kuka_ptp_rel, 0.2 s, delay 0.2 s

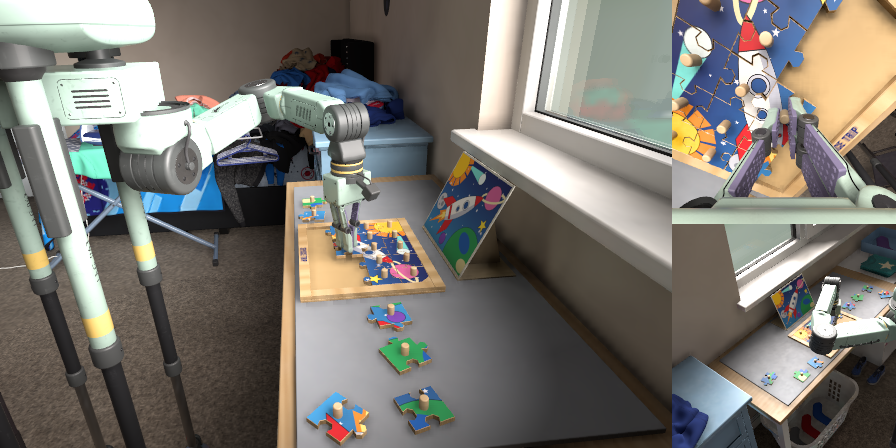R joints -66 99 83 133 79 89 -9, 574 -6 49, 1 0 -100, -85 -52 -1, 9. Torso joints 553. Base. Camera 472 -826 452, 9 91 -41, 99 -11 -3

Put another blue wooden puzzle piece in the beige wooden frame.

PTP_REL {A1 -0.07, A2 0.04, A3 -0.03, A4 0.19, A5 0.02, A6 -0.05, A7 -0.12}
GRIP(6.6)
